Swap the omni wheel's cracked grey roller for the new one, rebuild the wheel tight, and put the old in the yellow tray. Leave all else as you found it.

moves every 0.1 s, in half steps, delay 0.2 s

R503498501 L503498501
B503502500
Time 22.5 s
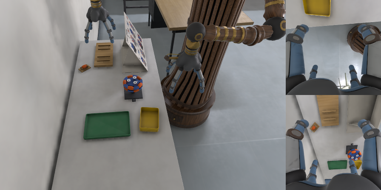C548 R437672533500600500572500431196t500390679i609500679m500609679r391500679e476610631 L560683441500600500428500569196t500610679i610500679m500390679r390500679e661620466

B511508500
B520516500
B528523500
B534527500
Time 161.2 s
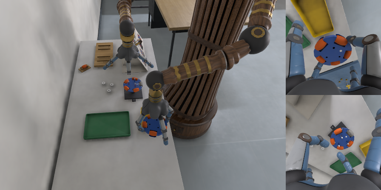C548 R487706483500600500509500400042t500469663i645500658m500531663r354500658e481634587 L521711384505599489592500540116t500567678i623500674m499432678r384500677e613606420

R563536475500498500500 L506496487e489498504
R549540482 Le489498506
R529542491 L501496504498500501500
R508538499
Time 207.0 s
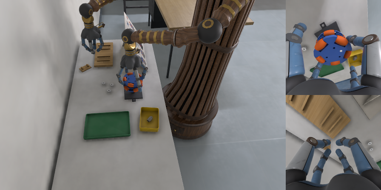C548 R419709542500600500503500400032t500474679i525500678m500525678r475500678e482628625 L489716474506599484592501540115t500568679i615500677m500433678r384500677e579615450

L497502499
L500496494
L504494492
L505494496m499552481
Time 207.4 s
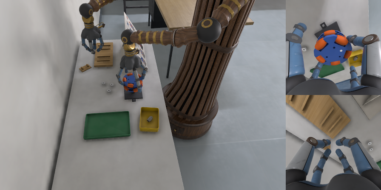C548 R419709542500600500503500400032t500474679i525500678m500525678r475500678e482628625 L489717474506599484592500540115t500569679i615500677m500434678r384500677e578615451

L506496500
hold
hold
hold
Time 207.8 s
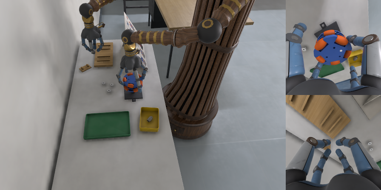C548 R419709542500600500503500400032t500474679i525500678m500525678r475500678e482628626 L489717474506599484592501540115t500568679i615500677m500434678r384500677e579616450

L504502500
L504508500
L504512499
L504512499
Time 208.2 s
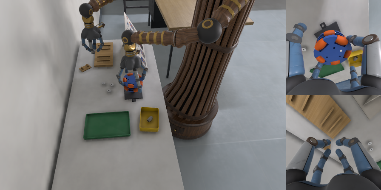C548 R419709542500600500503500400032t500474679i525500678m500525678r475500678e482628626 L489719474506599484592501540115t500568679i615500677m500434678r384500677e579616451

L504512499
L504510499
hold
L504498499
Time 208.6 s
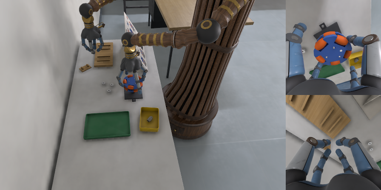C548 R419709542500600500503500400032t500474679i525500678m500525678r475500678e482628626 L489722474506599484592501540115t500568679i615500677m500434678r384500677e578618453

hold
hold
L504500499t500479496m499528494
Lt500501500m500501500
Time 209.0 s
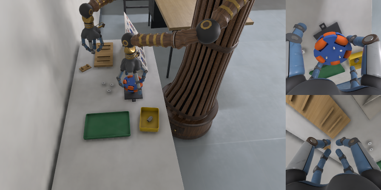C548 R419709542500600500503500400032t500474679i525500678m500525678r475500678e482628625 L489722474506599484592501540115t500568679i615500677m500434678r384500677e578618453

Lm500499500
Lt500501500m500499500
L504498500t500501500m500499500
Lt500502500i502500499m500498500r498500499
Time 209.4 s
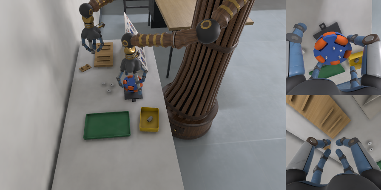C548 R419709542500600500503500400032t500474679i525500678m500525678r475500678e482628625 L489722474506599484592500540120t500571679i615500677m500431678r384500677e578618453

Lt500509500i513500494m500489500r487500493
Lt500514500i521500489m499483500r483500490
Lt500510500i517500490m500487500r483500490
Li516500489m500494500r484500489
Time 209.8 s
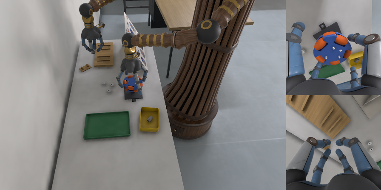C548 R419709542500600500503500400032t500474679i525500678m500525678r475500678e482628625 L489722474506599484592501540139t500580679i627500672m500422679r374500672e578618453

Li512500491r487500490
Li509500493m500501500
Li504500496r495500496
hold
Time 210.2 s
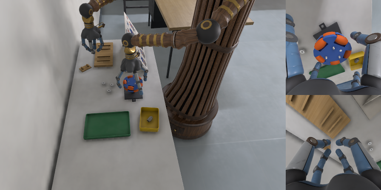C548 R419709542500600500503500400032t500474679i525500678m500525678r475500678e482628625 L489722474506599484592501539149t500584679i644500659m500416679r357500661e578618453

Li504500496
L504488500i505500496e491490499
L504470500r499500499
L504448492i504500496
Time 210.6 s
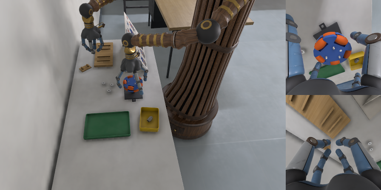C548 R419709542500600500503500400032t500474679i525500678m500525678r475500678e482628625 L489722474506599484592501540148t500584679i642500661m500416679r355500658e578617452

L507426485i501500499
R509498490 L519432459e516470458
R519498476 L533460422e533478450
R532500454e492502473 L540482396e546486451
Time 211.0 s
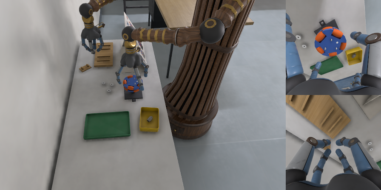C548 R419709542500600500503500400032t500474679i525500678m500525678r475500678e482628625 L491708470505599484592501539148t500584679i646500658m500416679r354500658e582612444

R545502432e493504458 L544490388e549490454
R556504415e494510444 L544490388e546488457
R564506408e496512437 L543490390e543488461
R565504405e496510431 L541490393e543488465
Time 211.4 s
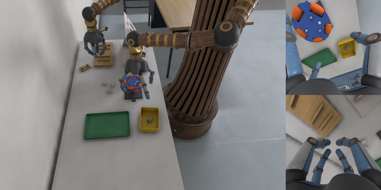C548 R428710527500600500503500400032t500474679i525500678m500525678r475500678e481630617 L499706446506599484592501539148t500584679i646500658m500416679r354500657e594609432

R565504404e496508427 L542488395e539486468
R566506403e499506422 L543488392e538486471
R566508403e500506419 L543490390e535486474
R558522415e506506423 L542490395e530486478
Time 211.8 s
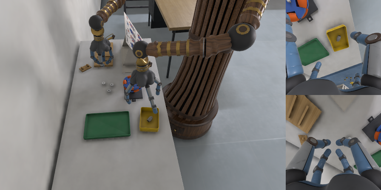C548 R442712505500600501503500400032t500474679i525500678m500525678r475500678e481632602 L508703421506599485592501539148t500584679i646500658m500416679r354500657e605606423

R544548435 L539490404e525488482
R530568459 L533490422e517490487
R515580484 L522492445e506494493
R502574499 L514494469e497496499
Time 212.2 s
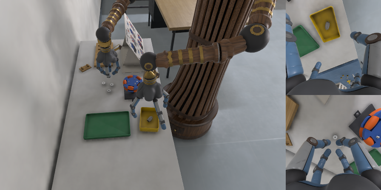C548 R452722490501600501503501400032t500474679i525500678m500525678r475500679e483635588 L516702400506599485592501539148t500584679i646500658m500416679r354500657e612603418

R500556504 L505498492
R500534506
hold
R501500502 L503498501
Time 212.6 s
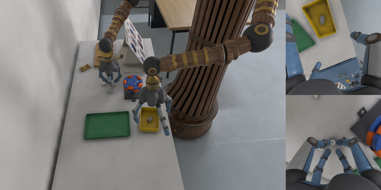C548 R452735490501600501503501400032t500474679i525500678m500525678r475500679e486638585 L517701396506599485592501539148t500584679i646500658m500416679r354500657e613603418

hold
hold
L503498501
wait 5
L501498504
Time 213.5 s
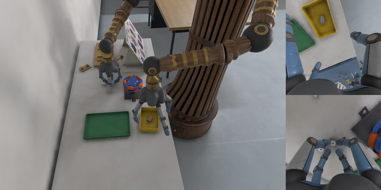C548 R452736490500600500503500400032t500474679i525500678m500525678r475500679e487638585 L517701395506599484592501540148t500584679i646500658m500416679r354500657e613603418

hold
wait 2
R501512502501498502500
R500526504
R501530504
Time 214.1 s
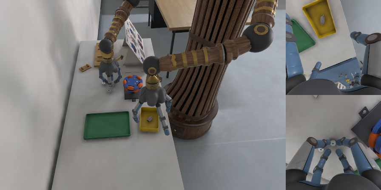C548 R452736490500600500503500400032t500474679i525500678m500525678r475500679e487638584 L517701396506599484592501540148t500584679i646500658m500416679r354500657e613603418

R501526502
R501514502
R503502501498500501500
L503498501
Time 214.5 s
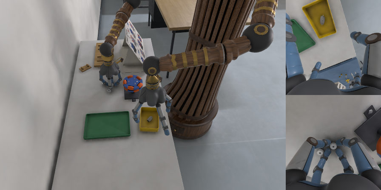C548 R451743490500600501504501400032t500474679i525500678m500525678r475500679e488639582 L517701396506599484592501540148t500584679i646500658m500416679r354500657e613603418

Rt500503500i498500500m500498500r502500500
Rt500505500i496500500m500496500r504500500
hold
Rt500505500i496500500m500496500r505500500
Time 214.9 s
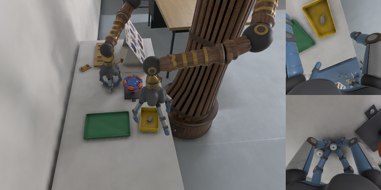C548 R451743490500600500504500400029t500476679i525500679m500525679r475500679e488639583 L517701396506599484592501540148t500584679i646500658m500416679r354500657e613603418

Rt500504500i496500500m500496500r505500500
Ri496500500m500496500
Rt500505497i493500496m500493496r507500496
Rt500510494i485500491m500485491r514500491
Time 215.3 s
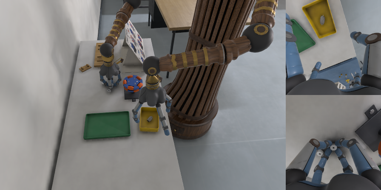C548 R451742490500600500504500400021t500480679i521500679m500521679r480500679e488639583 L517701396506599484592501540148t500584679i646500658m500416679r354500657e613603418

Rt500514491i479500487m500479487r521500487
Ri480501488r519500488
Rm499481489r518499489
hold
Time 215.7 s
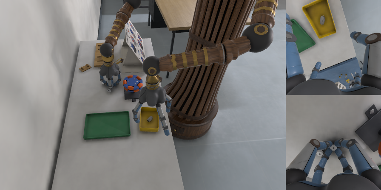C548 R451743490500600500504500400017t500482678i519499678m501519678r482501677e488639583 L517702396506599484592501540148t500584679i646500658m500416679r354500657e613603418

Ri480502488r517498490
R503496501
R503484501500498500500
R501468502500494500500
R501450502500474500500
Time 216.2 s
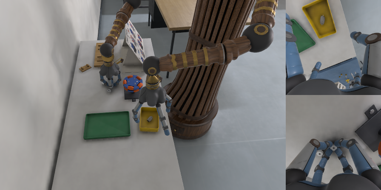C548 R452742490500600500504500400017t500483678i519499678m501519678r482501677e488639583 L517701396506599484592501540148t500584679i646500658m500416679r354500657e613603418

R503438501500452500500i480503488m497481488r517497490e465468509
R503422501500432500500e455454510
R503410501502416499500e450446510
R511418496502410499500e453444500
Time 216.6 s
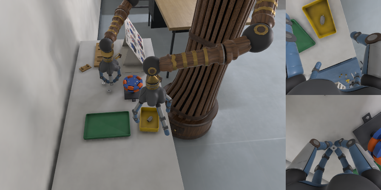C548 R452731490499600499530500405017t500483678i519499678m501519677r482501677e482633588 L517701396506599484592501540148t500584679i646500658m500416679r354500657e613603418

R521434492502408499500e459448494
R529450487502408499500e467452485
R539462484501408497500e472458476
R546474479501408497500e477464468
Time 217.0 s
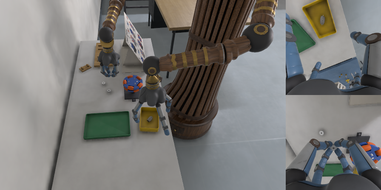C548 R454716489498600499579501439017t500482678i519500678m500519677r482500677e474625590 L517701396506599484592501540148t500584679i646500658m500416679r354500657e613603418

R549486478502408499500e483468466
R553494476502408499500e486470462
R554496474500408500500e489472459
R554496474499408498500e490472457
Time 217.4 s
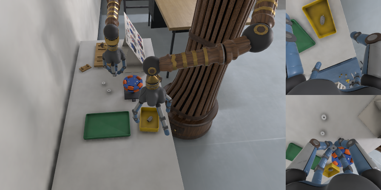C548 R464710484499600500599501516017t500482678i519500678m500519677r482500677e468614585 L517701396506599484592501540148t500584679i646500658m500416679r354500657e613603418

R555496475501410497500
R555498475500410500500
R551500477500416500500
R535510485500442500500
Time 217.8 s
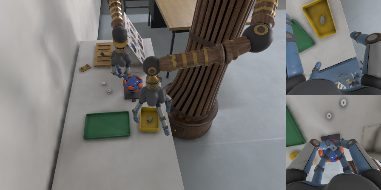C548 R475710478500600500571500570017t500482678i519500678m500519677r482500677e466610578 L517701396506599484592501540148t500584679i646500658m500416679r354500657e613603418

R519520493499470498500i480503488m498482490r517497490
R508514499499488498500
hold
hold
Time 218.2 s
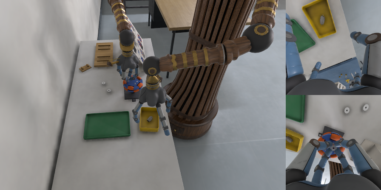C548 R482713474500600500531500595017t500482678i519500678m500519677r482500677e467608572 L517701396506599484592501540148t500584679i646500658m500416679r354500657e613603418

hold
hold
hold
hold
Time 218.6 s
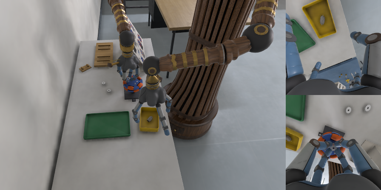C548 R483713474500600500531500595017t500482678i519500677m500519677r482500677e467608572 L517701396506599484592501540148t500584679i646500658m500416679r354500657e613603418

R502506499
R502512499498502501500
R503512501
R501510502
R503506501
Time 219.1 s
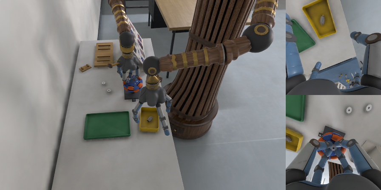C548 R483715474500600500532500595017t500482678i519500677m500519677r482500677e468609572 L517702396506599484592501540148t500584679i646500658m500416679r354500657e613603418

hold
hold
R503500501500542500500e508512497
R503502501500584500500t501512493i480501488r517499491
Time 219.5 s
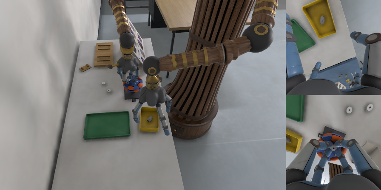C548 R482716474500600500532501595017t500483677i519500677m500519677r482499677e468610572 L517701396506599484592501539148t500584679i646500658m500416679r354500657e613603418

R503500501499596498500
R503500503499598498500
R503502501500600500500e525540505
R504502500500602500500
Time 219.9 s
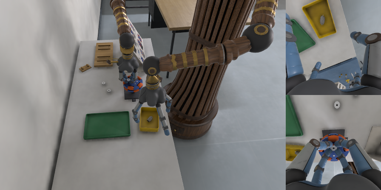C548 R482716474500600499579500561017t500483677i519500677m500519677r482500677e472617575 L517701396506599484592501539148t500584679i646500658m500416679r354500657e613603418

R504500500500604500500
R504500500500604500500
R504498500500604500500e532540499
R504496500500604500500
